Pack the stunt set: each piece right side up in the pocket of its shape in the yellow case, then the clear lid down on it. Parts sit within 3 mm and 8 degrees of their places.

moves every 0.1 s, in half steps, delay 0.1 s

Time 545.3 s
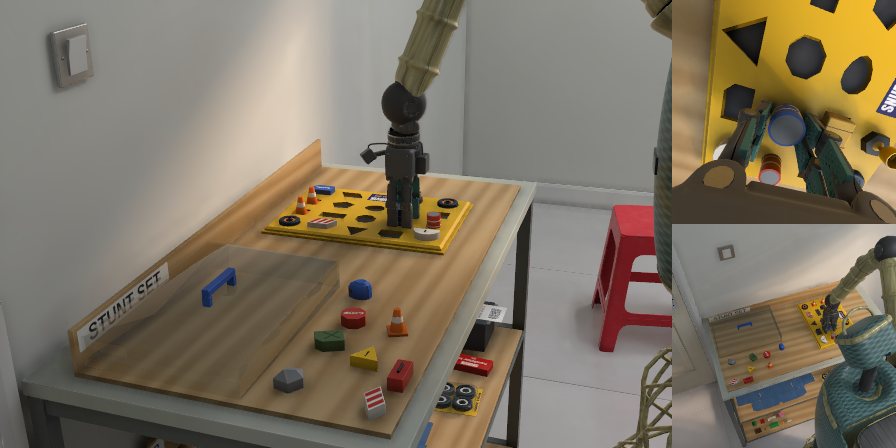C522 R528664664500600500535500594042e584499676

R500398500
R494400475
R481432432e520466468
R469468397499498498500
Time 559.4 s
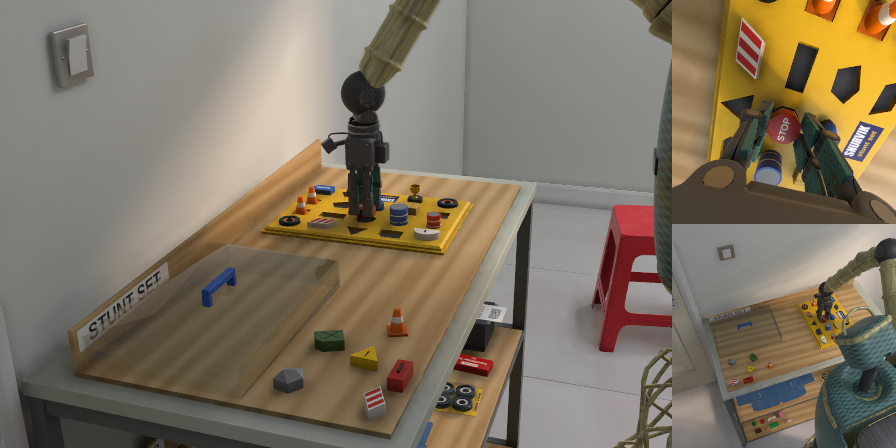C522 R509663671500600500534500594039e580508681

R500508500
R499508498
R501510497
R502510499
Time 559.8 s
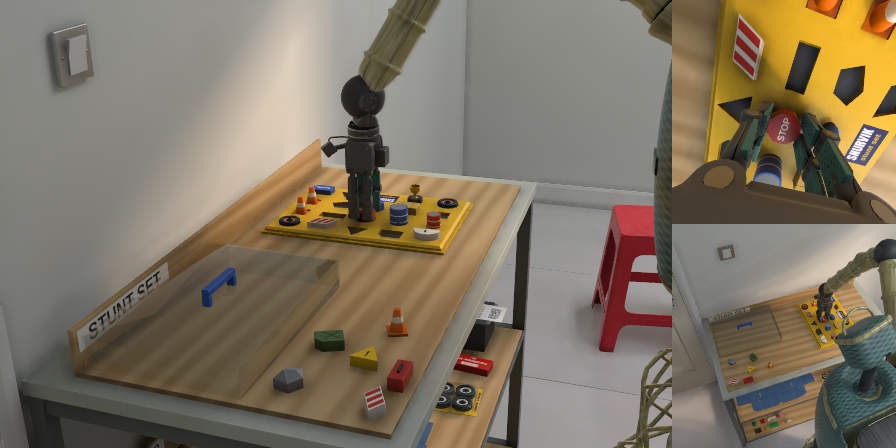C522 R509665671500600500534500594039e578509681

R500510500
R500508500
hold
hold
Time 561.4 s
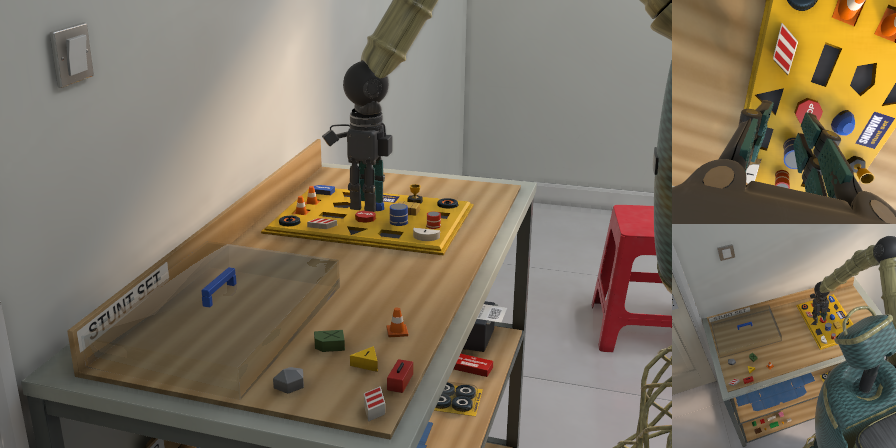C522 R510654655500600500534500594032e580500671

R512494372e477478413
R512498375
R512500372
R511500370
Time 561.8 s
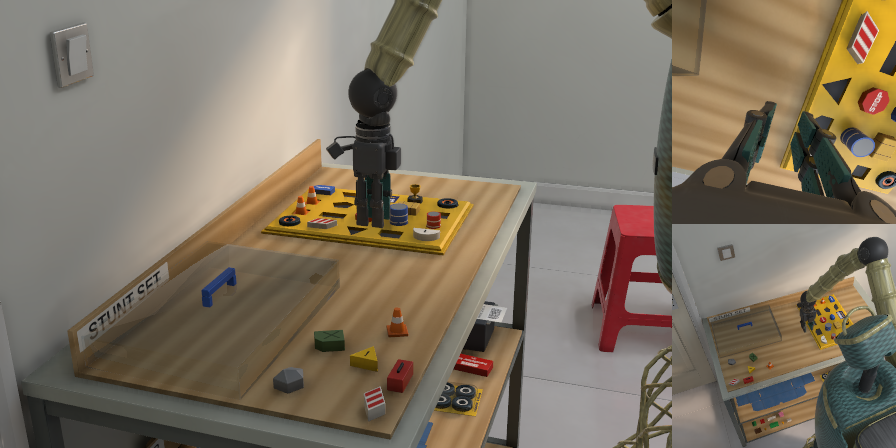C522 R512653628500600501534500594032e575495650

R512500372
R511498373e487496419
R511498373
R512500375
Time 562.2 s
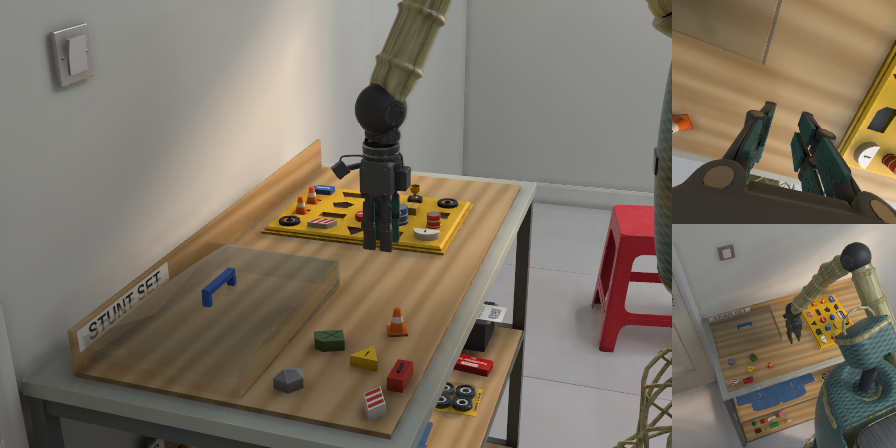C522 R515653600500600501535499594032e572494630

R512500375
R511500378
R510500388e496508429
R509500398e496510444
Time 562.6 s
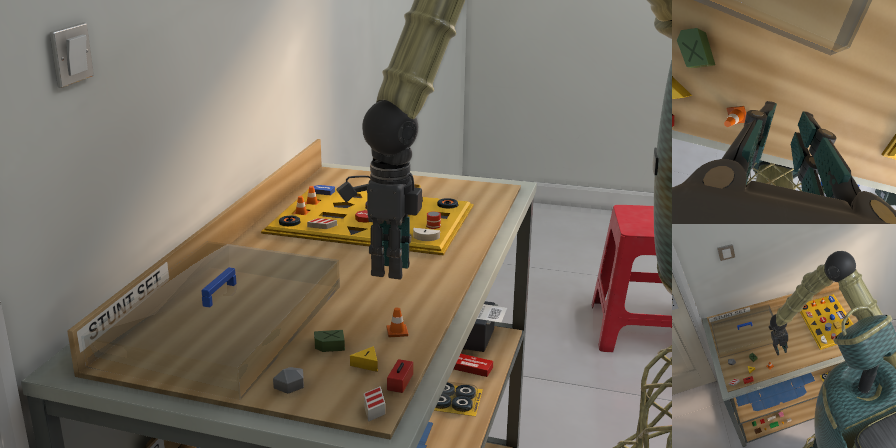C522 R517653574500600501534499594032e571495611

R506498416e493512469
R506498437e492512486
R503498460e492510498
R501500476e492508503
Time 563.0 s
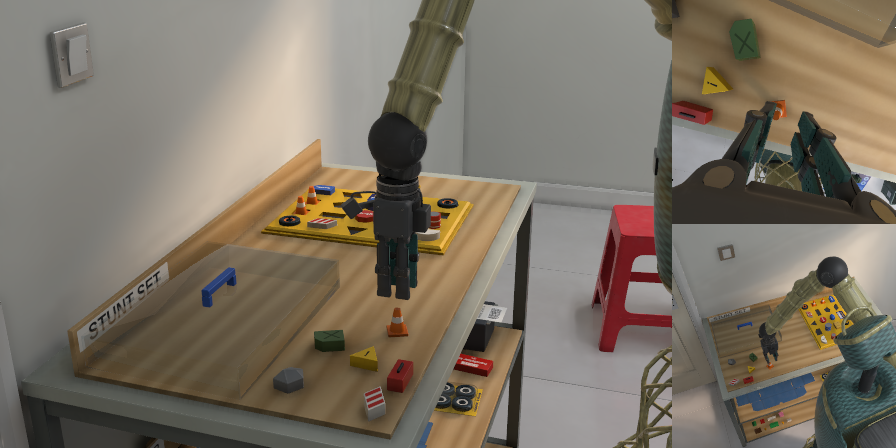C522 R518653560500600501534499594032e570497605

Re494506506
hold
hold
hold
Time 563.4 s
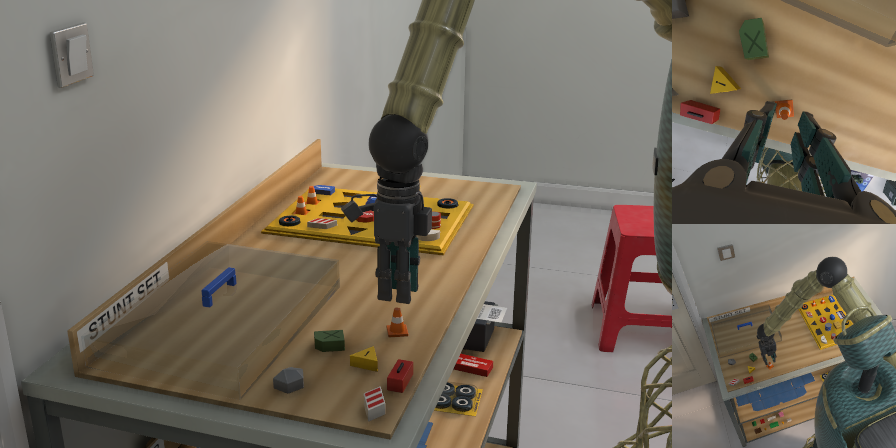C522 R518653558500600500534500594032e569497606

R498518501
R497540502
R497556502e467540500
R497560499e464546506
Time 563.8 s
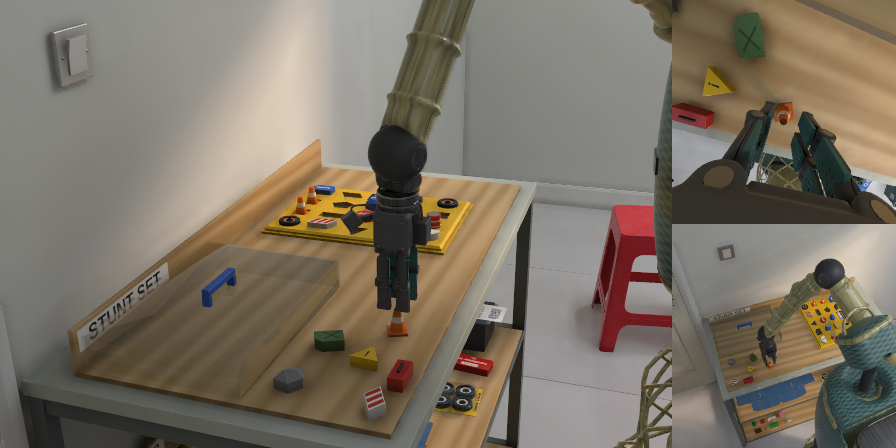C522 R518661559500600500534500594032e565502605

R498548501e472538504
R500530500500500500478e482524502
R502512499
R500504500
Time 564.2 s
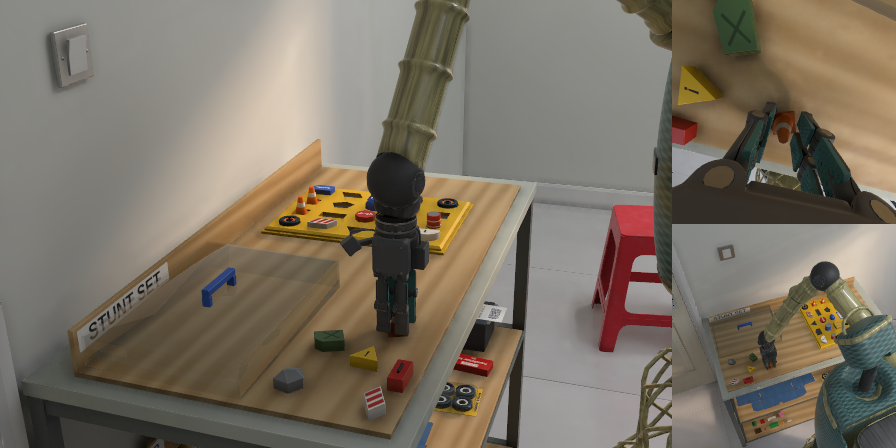C522 R518668558500600500534500594020e561508606

hold
R500502500
hold
hold
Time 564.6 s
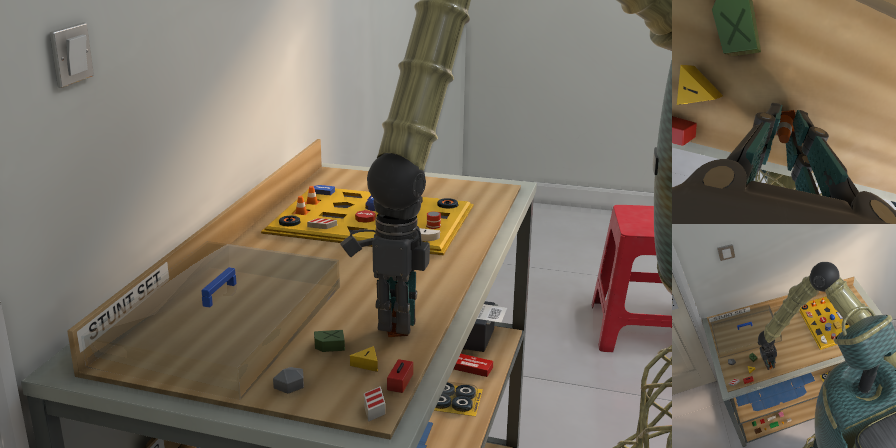C522 R518668559500600500534500594018e561508605

R501474506500502500500
R505446520
R515434559500506500500
R527444596500508500500e540446583
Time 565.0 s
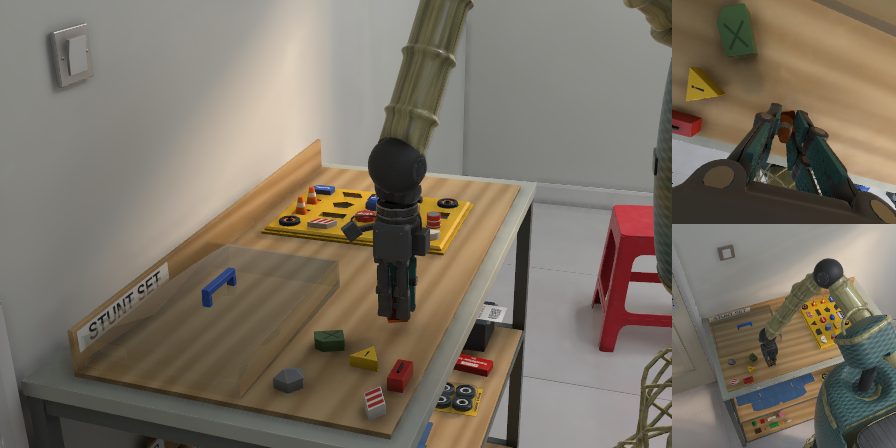C522 R519659564500600501537500593018e566501611

R530462620499512498500e538454594
R532482631499512498500e533464588
R534494630502514499500e530472578
R535498629502514499500e529478574
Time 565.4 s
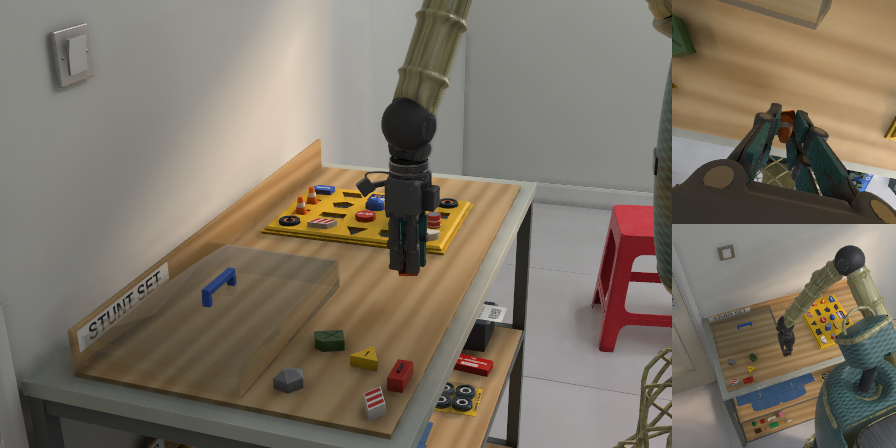C522 R526654591500600499545501589018e573492630

R534500630502516499500e533480571
R533500633502516499500e534484573
R535500631502516499500e534486573
R534500630502516499500e536488577
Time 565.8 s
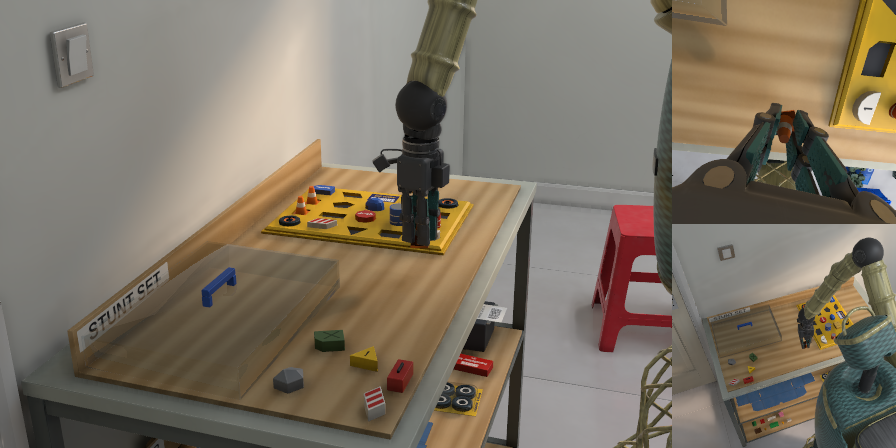C522 R532654616500600499554501584018e579490643

R532500631502516499500e539492577
R533500633502516499500e542494580
R532500631503514501500e545498580
R533504628503512501500e546502577
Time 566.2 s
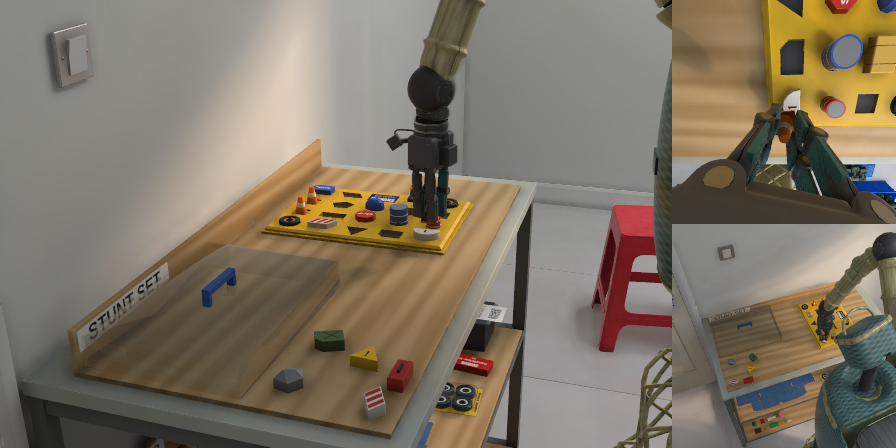C522 R540654644500600499563501577018e588488661

R531506622502510499500
R527510608502508499500
R520522582502506499500
R512530554503504501500
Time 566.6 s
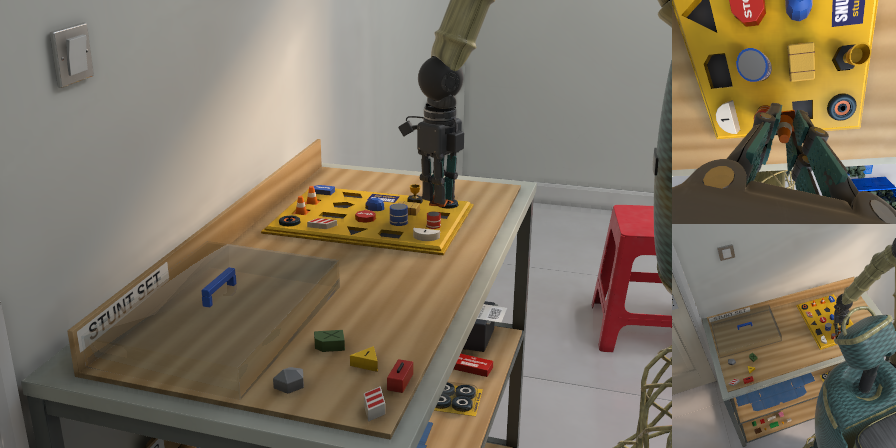C522 R547656670500600499569501573018e598490681

R504530526503502501500
R500522507
R500512500
hold
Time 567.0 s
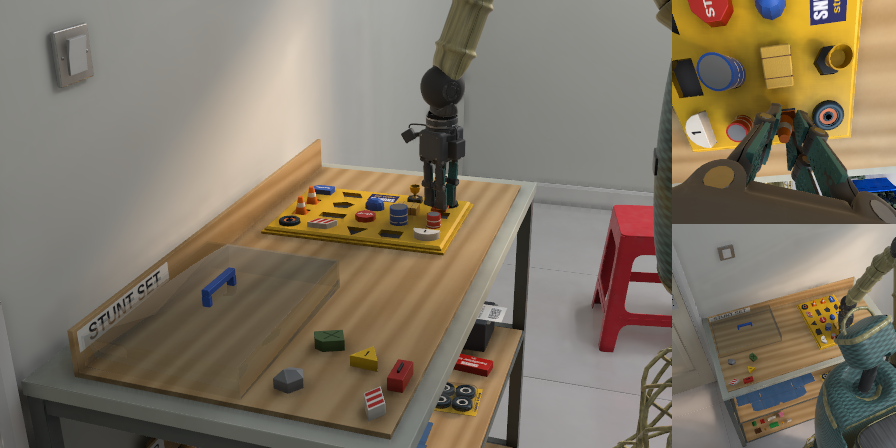C522 R548662673500600500569500572018e595493681

hold
hold
R500502500500502500500
R502506499
R502508499500502500500
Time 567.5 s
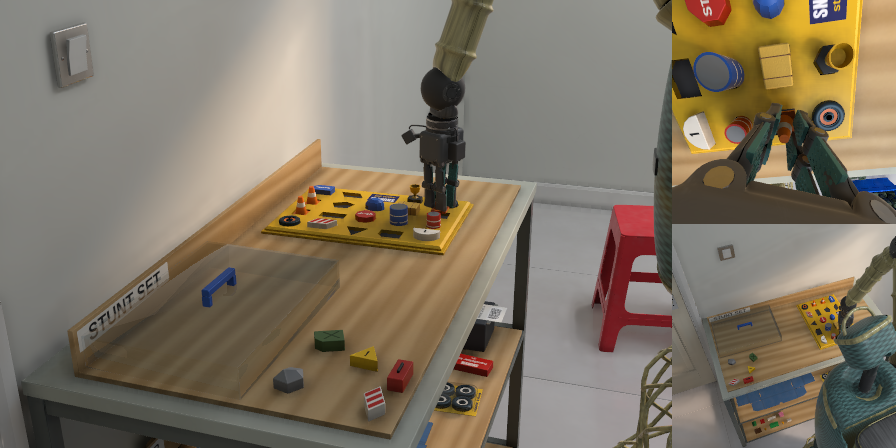C522 R548662673500600500570500571018e594493681

R502508499
R500508500
R500508500
R500510500
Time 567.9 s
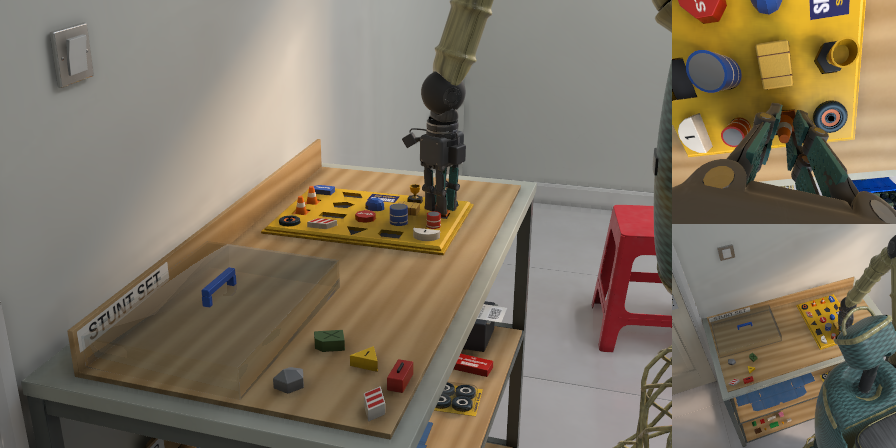C522 R548664673500600500570500571018e592495680

R500510500
R500510500
R500514500
hold
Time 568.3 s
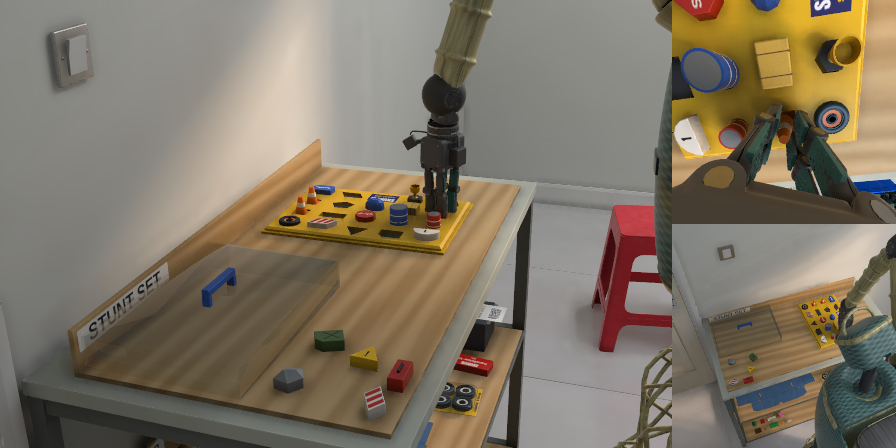C522 R548666673500600500570500571018e590496680

R499502498
R499500498
hold
hold
hold
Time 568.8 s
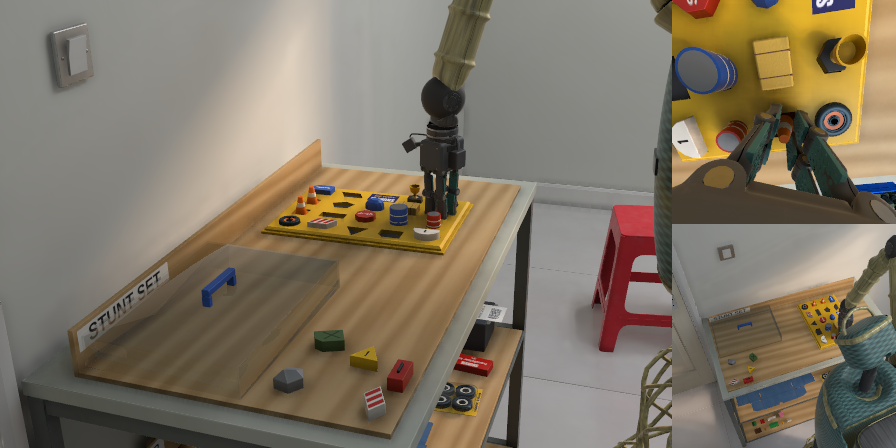C522 R548666673500600500570500571018e590496679

hold
hold
R500500500500500500510
R500500500500500500507
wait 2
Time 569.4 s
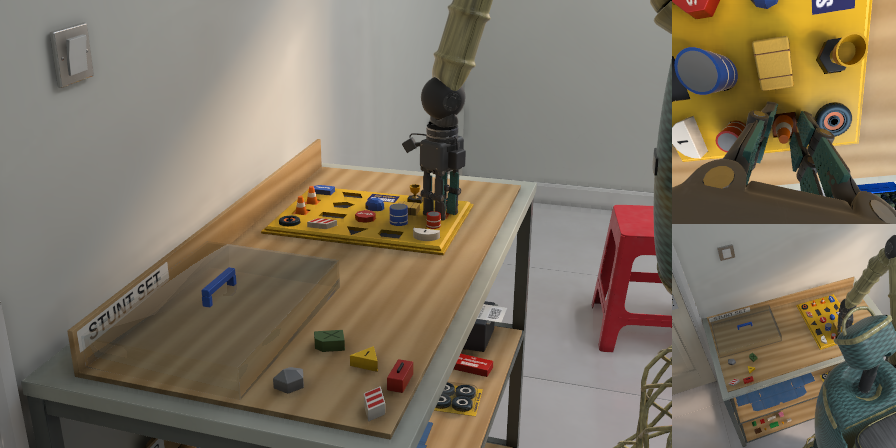C522 R548666673500600500570500571025e590496680

R499484498
R499458498
R501426497
R499398494
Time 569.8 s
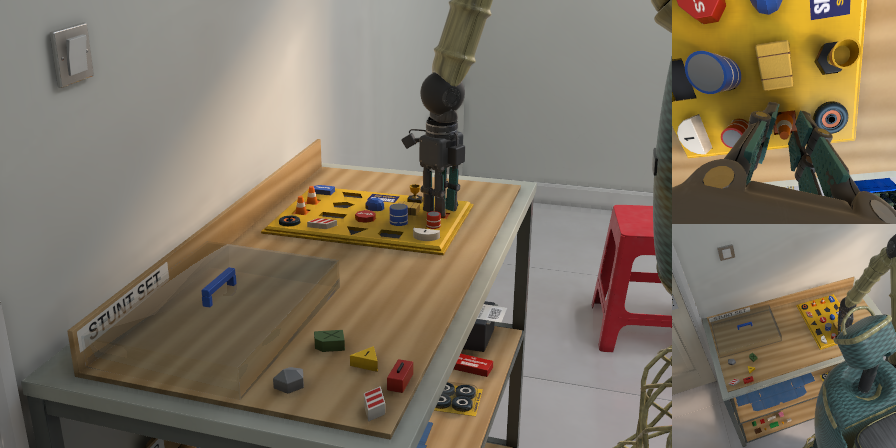C522 R548662673500600500570500571026e594493680

R486404466500496500500e567452498
R466442422499490498500e511474469
R449478392501486497518e463494445
R442494381502482499500e446502437
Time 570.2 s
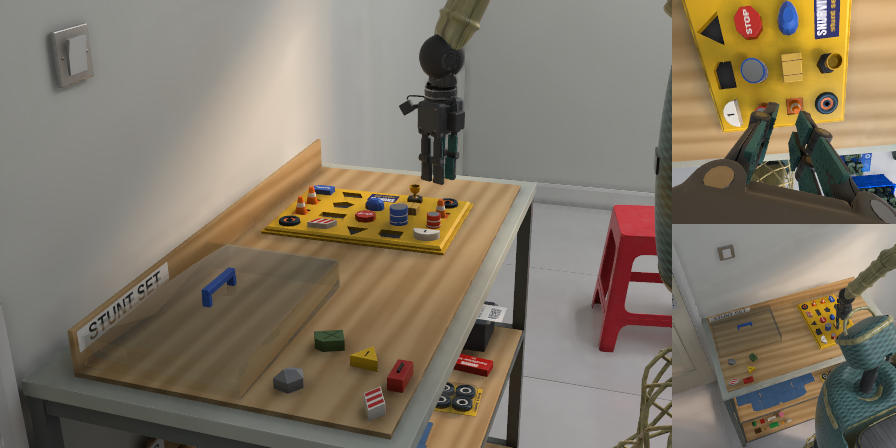C522 R543644663500600500567500574026e602484674

R447498380500480500500
R450500382498478501500
R448500382498476501500
R444502379498476501500e448520450
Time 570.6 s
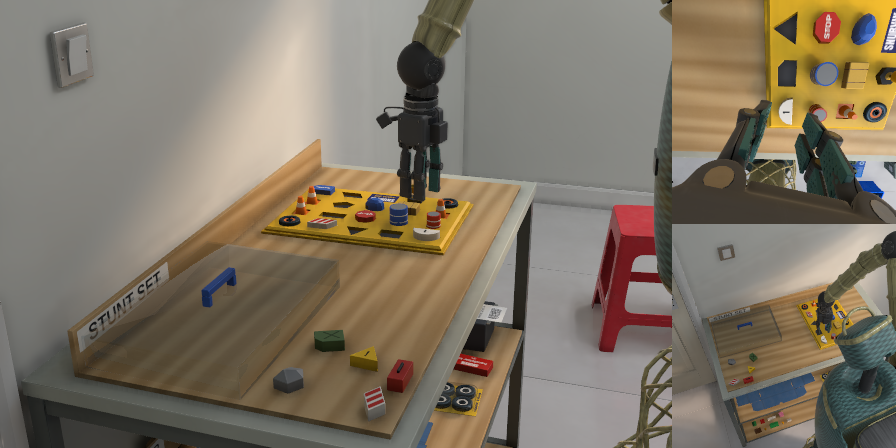C522 R533643641500600501557499582044e593484663

R445500378498476501500
R448500382497474499500
R448500382497472499500e450528451
R447502380498472501500e450532451
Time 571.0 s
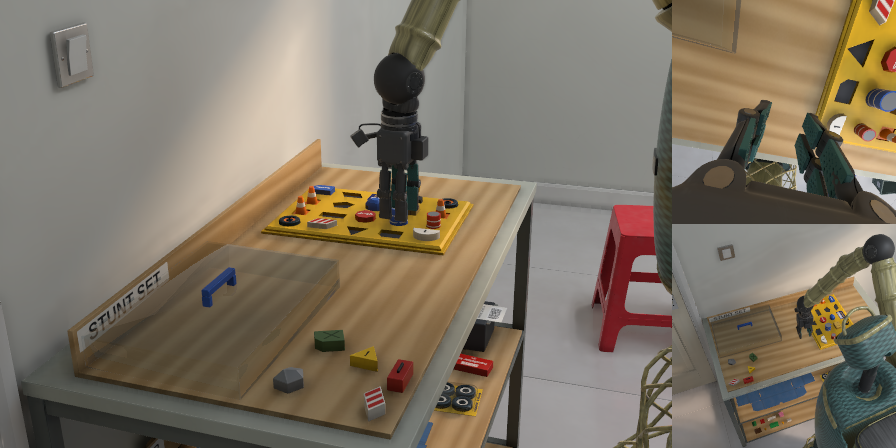C522 R520643612501600501538499592044e580490648

R448502382498474501500e453534447
R449500384498474501500e455536446
R446500383498474501500e455538446
R446502383498476501500e455540443
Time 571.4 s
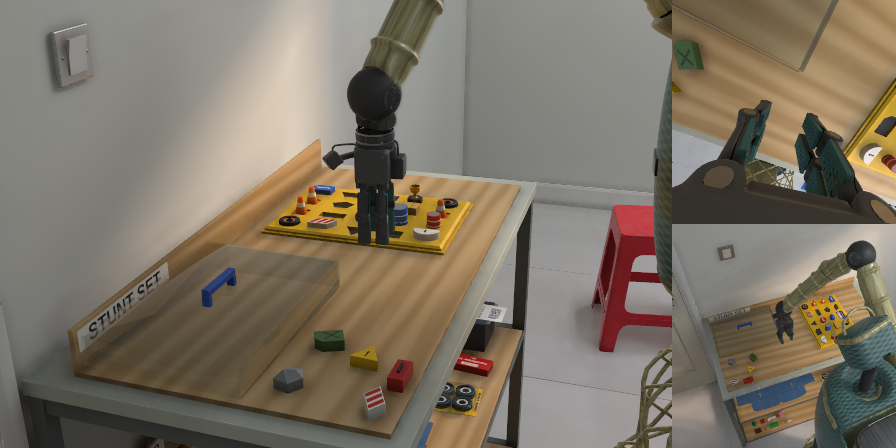C522 R509643587501600500519500598044e570497636

R447508385498478501500e455546439
R450514385499478503500e454552437
R452524393499482503500
R459538408498486501500
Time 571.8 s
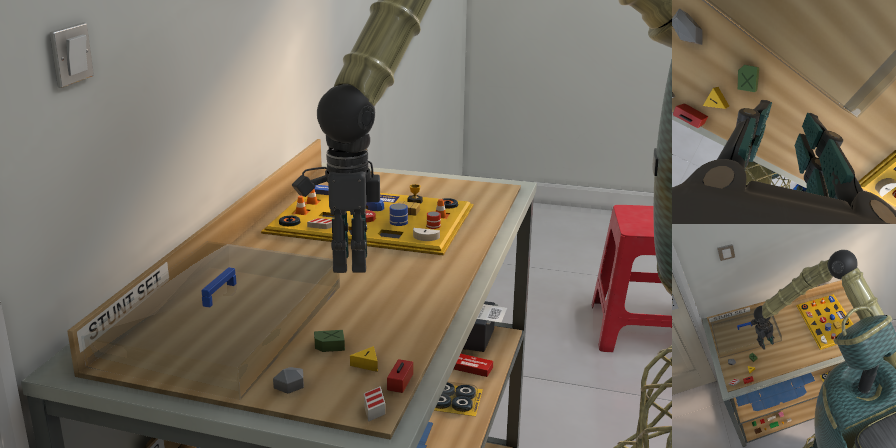C522 R497646562500600500503500600044e560508622

R468550430498488501500
R478554457498490501500
R490546480
R497532495501498502500
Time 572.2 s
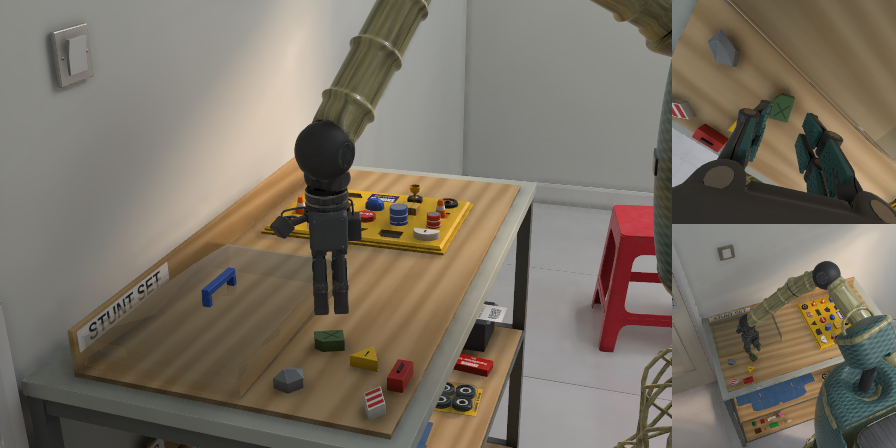C522 R491656549501600500494500600044e553519614

R499518498
Re497506507
R501500502498500501500
hold
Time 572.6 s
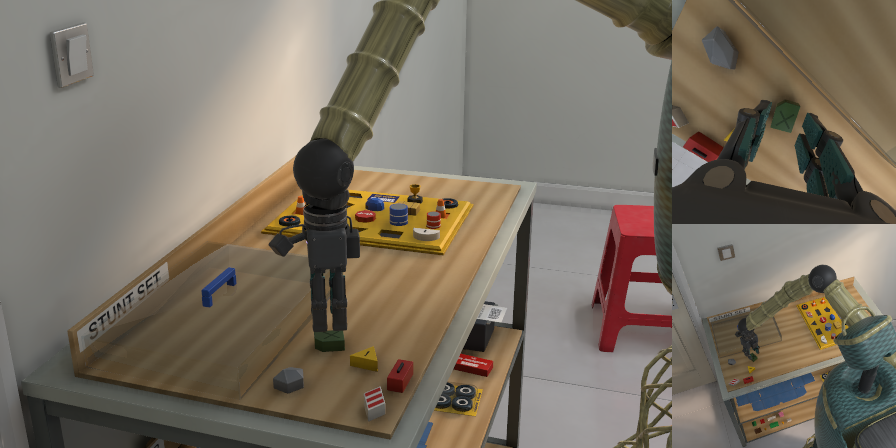C522 R491659548500600501494499600044e552521613

R500500500
R499512498500498500500
R497534499
R498544501500498500500
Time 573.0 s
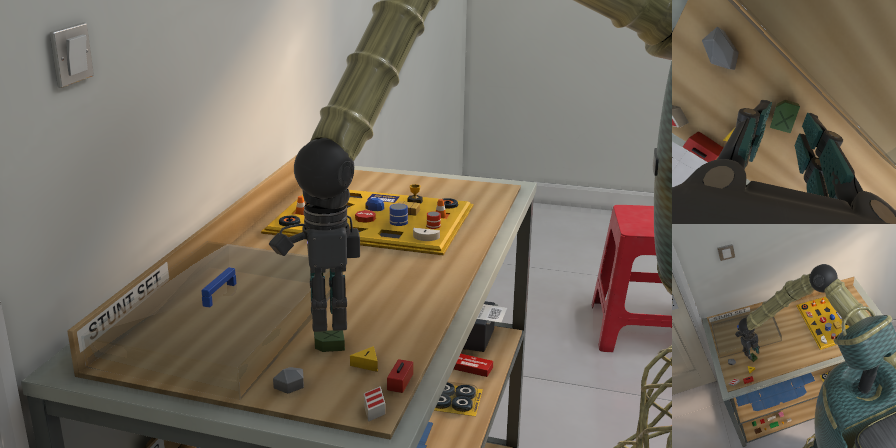C522 R491661548500600500493500600043e551523613

R500540500500498500500
R500524500500498500480
R502510499500500500500
hold
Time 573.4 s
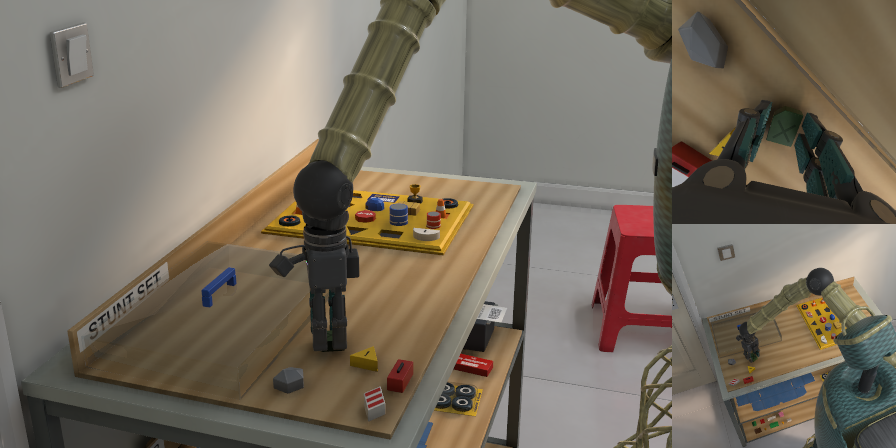C522 R490668549500600500492500600033e550526612

hold
hold
hold
R503472508
R508446524500504500500
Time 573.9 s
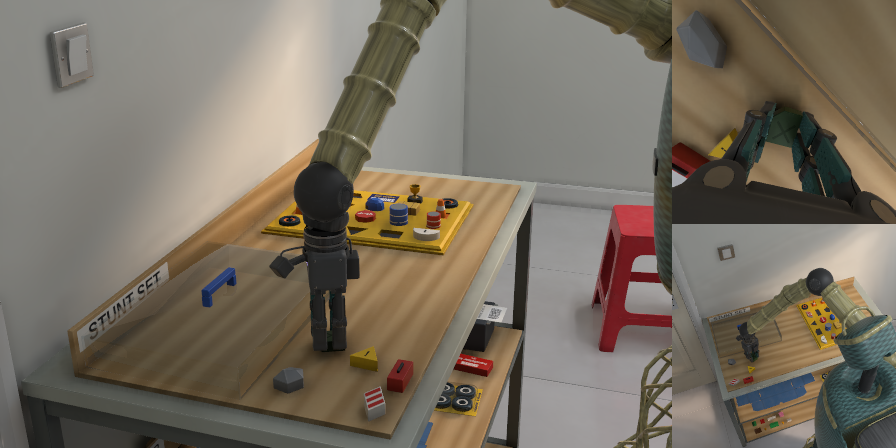C522 R491668549500600500492500600033e550525612

R518440562500508500500
R529452600500510500500e533442576
R532470624500512500500e533448590
R535484631501514497500e532456586
